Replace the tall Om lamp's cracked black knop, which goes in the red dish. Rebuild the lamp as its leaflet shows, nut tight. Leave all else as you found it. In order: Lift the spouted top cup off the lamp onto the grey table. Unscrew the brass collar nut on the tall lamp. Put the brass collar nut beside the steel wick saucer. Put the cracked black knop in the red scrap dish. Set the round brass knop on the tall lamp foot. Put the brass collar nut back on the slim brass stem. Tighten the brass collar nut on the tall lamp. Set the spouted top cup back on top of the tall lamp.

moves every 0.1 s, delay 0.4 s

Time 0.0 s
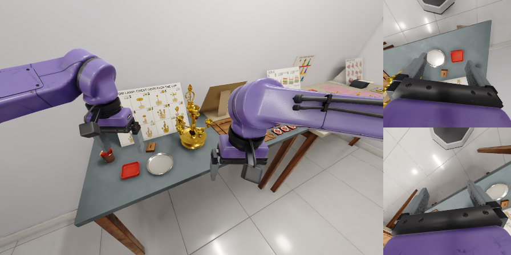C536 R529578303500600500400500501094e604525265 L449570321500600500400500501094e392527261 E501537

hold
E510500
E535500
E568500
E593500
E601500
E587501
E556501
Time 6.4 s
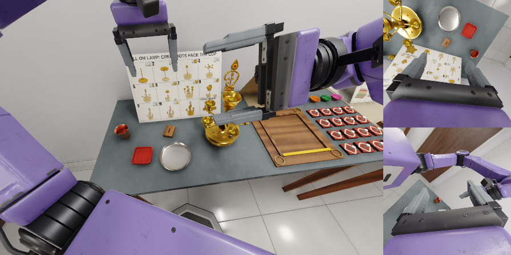C552 R508523296401509492488412545094e622541246 L477541334500600500403500476094e411517292 E518552

R564492578477538522500
R568508575474537518500
R570524569471536513500
R571538561468534509500
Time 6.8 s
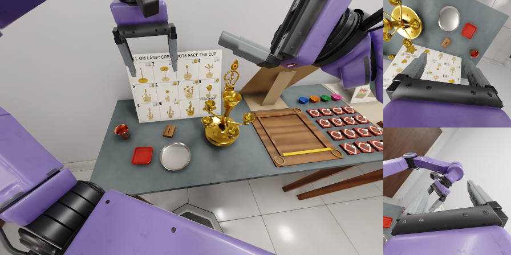C552 R518503318409469528541425551094e624549247 L477541334500600500403500476094e411517292 E518552

R568552550465531505500
R564564539463528501500
R553573524461521497500
R540578510460514493500
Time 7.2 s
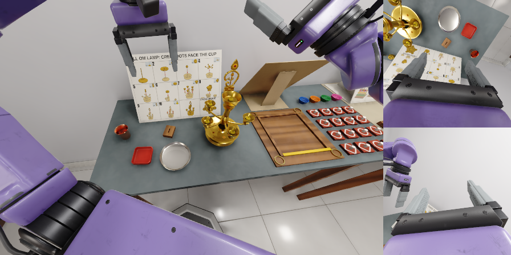C552 R539503343436466568574450545094e626555248 L477541334500600500403500476094e411517292 E518552

R522577495460503491500
R505573482462494490500
R489566469464484492500
R478558458467477493500
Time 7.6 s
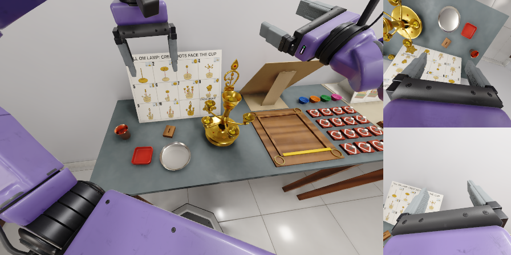C552 R559521357462495592588468535094e627550242 L477541334500600500403500476094e411517292 E518552

R468546447470469497500
R463534441475464500500
R467520448481468503500
R475509461488475504500
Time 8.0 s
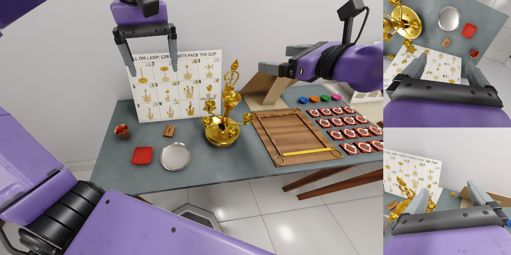C552 R564545353463537585585477547094e627547238 L477541334500600500403500476094e411517292 E518552

R486502477493485503500
R493500489
hold
hold
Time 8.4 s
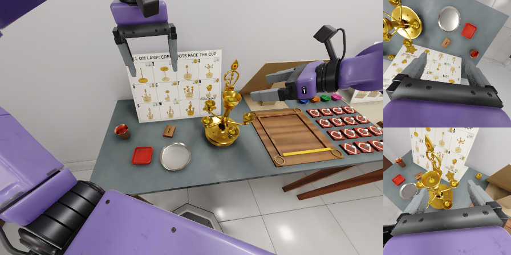C552 R553558337440559554563494577094e628549238 L477541334500600500403500476094e411517292 E518552

hold
hold
hold
R493503504499500497500
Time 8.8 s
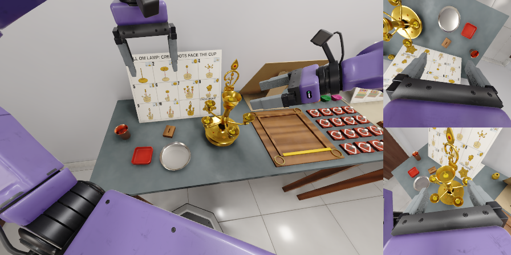C552 R550559331432560542553500585094e628550239 L477541334500600500403500476094e411517292 E518552

R485506510497500494500
R473510518494500490500
R465514523492501487500
R464517524492501487500
R467518521494501489500
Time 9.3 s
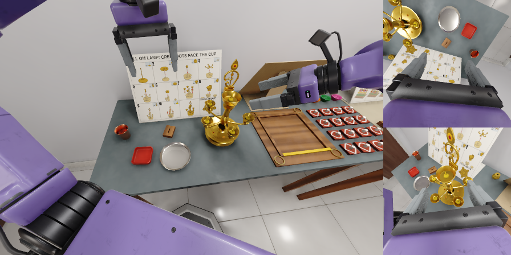C552 R549559332433561541552500585094e627550239 L477541334500600500403500476094e410517292 E518552

R474519516496501493500
R480518512 L501500499
R486516509
R490514507500500499500
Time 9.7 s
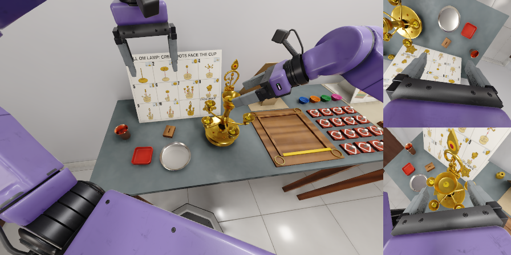C552 R539564338442573536552500585094e620543251 L477541334500600500403500476094e411517292 E518552

R493509504
hold
hold
hold
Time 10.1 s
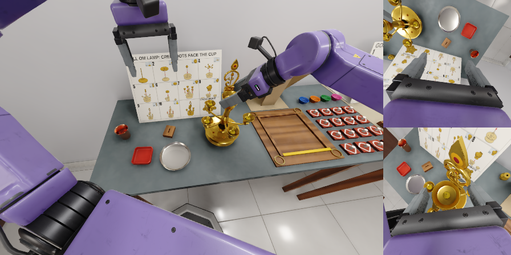C552 R532569343445576534553500585094e614541259 L477542333500600500403500476094e411517292 E518552

R500500500500500500460
R500500500500500500460
R500500500500500500460
R500500500500500500490
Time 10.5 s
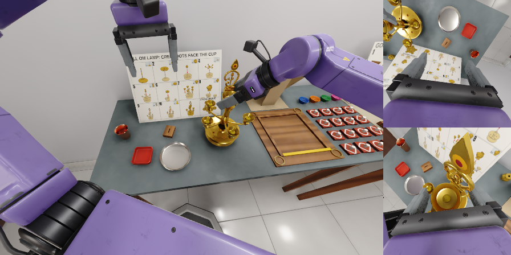C552 R531571343446577534553500585094e613541260 L477542333500600500403500476094e411517292 E518552

R500500500500500500490
R500500500500500500490
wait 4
R500493500
R500485500
R501477498
R502474495500499500500
R508478485500498500500
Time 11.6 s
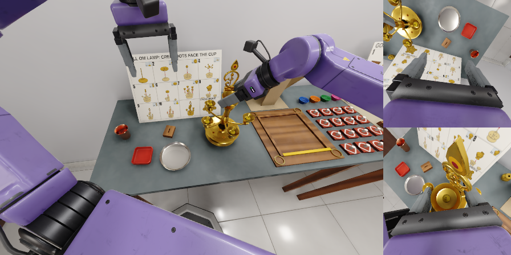C552 R531571343446577534553500585075e613541260 L477542334500600500403500476094e411517292 E518552

R514486476501496500500
R519496468501494500500
R522504464500493500500
R522510462499492500500
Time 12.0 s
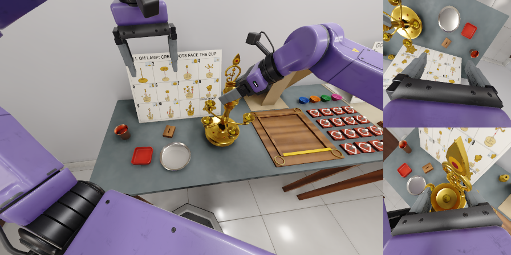C552 R531566343446577534553500585075e612539259 L477542333500600500403500476094e411517292 E518552

R522515462499492500500 L501500500500500500462
R521519464499491500500 L507503501500502500500
R520523465500491500500 L515507501500504500500
R519527467500491500500 L529514503500507500500
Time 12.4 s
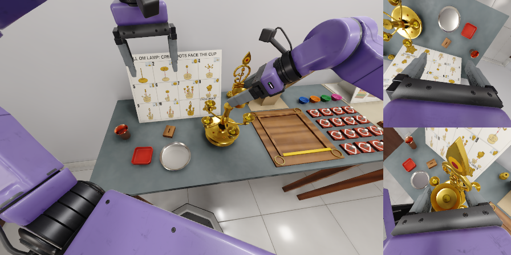C552 R536563334444576532548499588075e618540253 L477542333500600500403500476094e411517292 E518552

R518530470500491500500 L541520504500509500500
R516534473499491500500 L550525505500511500500
R514536476499492500500 L556527505500513500500
R512539479499492500500 L559529506500513500500
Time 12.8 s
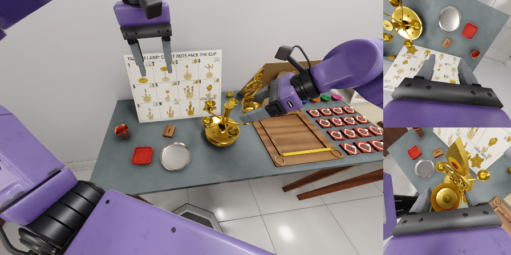C552 R543569323441577526540500592075e625546243 L479542334500600500403500477056e412517293 E518552

R510540482500492500500 L560529505500514499500
R508541485500492500500 L560529505500514499500
R506542488500493500500 L560529505500514499500
R504543490500493500500 L560530506500513499500
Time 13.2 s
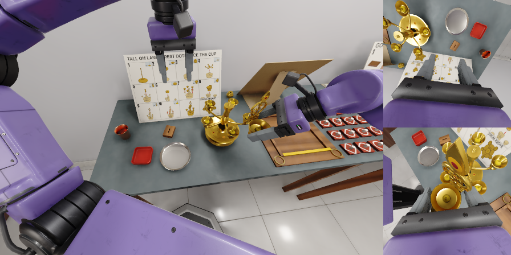C552 R548579314439576520531500595075e629553235 L493549335499600500401499488056e421517299 E518552

R503543492500494500500 L558529506500513499500
R503543494500495500500 L552526505500512499500
R502541496500496500500 L543521504500510499500
R501536497 L531515503501507499500
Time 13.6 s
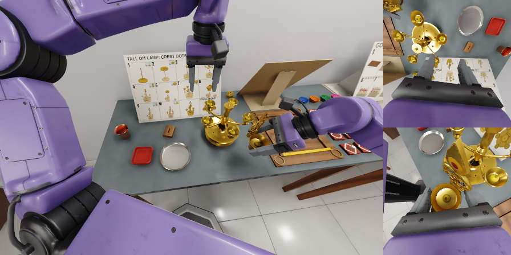C552 R551593309437576515523500597075e632558231 L512558337499600500400499504056e436518306 E518552

R500529498 L521510502501505499500
R500522499
R500516499
hold
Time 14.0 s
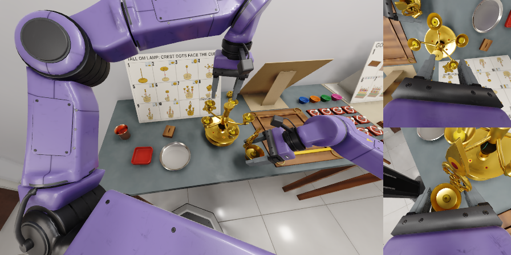C552 R552608307436576511516500599075e632563230 L531568339499600499402499518056e454523311 E518552

R500504500
hold
hold
hold
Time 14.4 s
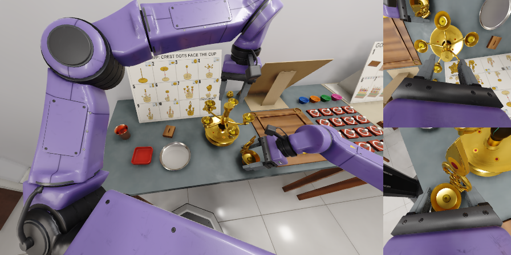C552 R552615306436576510516500599075e632565231 L535570339500600500402500521056e456524311 E518552

R500501500500500500519 L501508500
L501515500
L500522500
R500499500 L500523501
R504492499 L499521500
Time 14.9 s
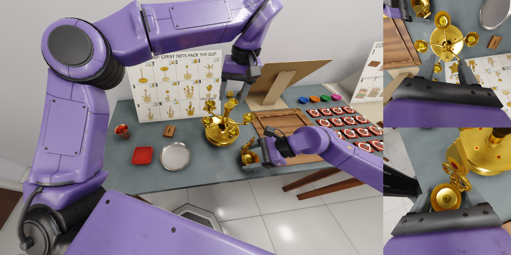C552 R552616307436577510516500599075e633565231 L535570339500600500402500521056e456524311 E518552

R509482498 L500516500
R514472498 L500510500
R518465497 L500505500500500500460
R518464494 L500501500500500500460
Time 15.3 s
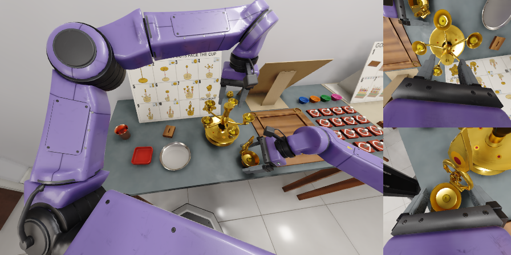C552 R552617307436577510516500599094e632565231 L535575339500600500402500521056e456526313 E518552

R516465489 L500500500500500500460
R512473487 L500500499500500500490
R507481488 L500500499500496500490
R503490492 L500500500500477500490
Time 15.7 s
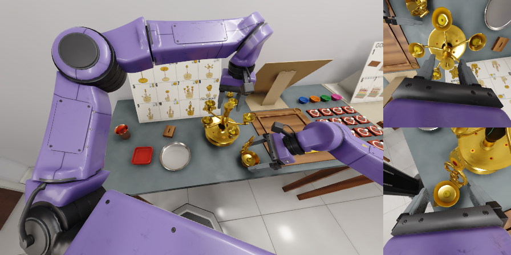C552 R556609306436577510516500599094e633564228 L535580340500600500402500521048e455527314 E518552

R501495495 L500500500500454500500
L500500500500437500500
L500500500500429500500e500495497
L500500500500426500500
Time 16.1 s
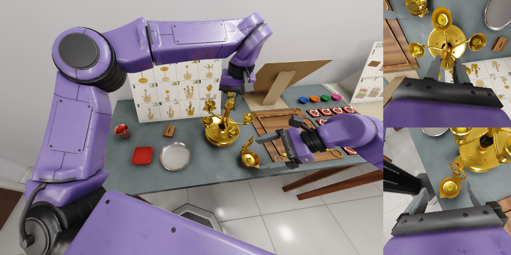C552 R560600302436577510516500599094e633563222 L535580340500600500402500520033e455527314 E518552

L500500500500425500500
L500500500500425500500
L500500500500425500500
L500500500500425500500
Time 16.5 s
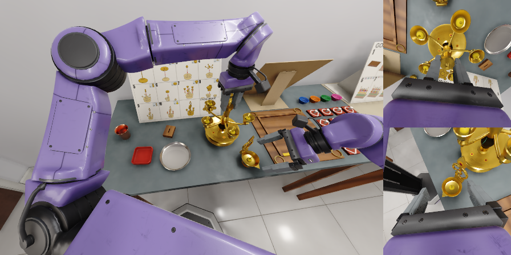C552 R561599301436577510516500599094e633563221 L535580340500600500411500454033e455527314 E518552

L500500500500424500500e501495495
L500500500500424500500
L500500500500425500500
L500500500500425500500
